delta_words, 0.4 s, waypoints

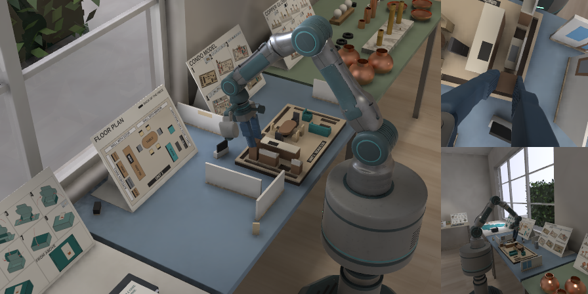R 110 1364 1926, 28 95 -16, -50 0 -87, 29. Base. Camera 1463, 0 58 81, 100 1 0

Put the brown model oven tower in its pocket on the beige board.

R down 4 open 15 B500500500
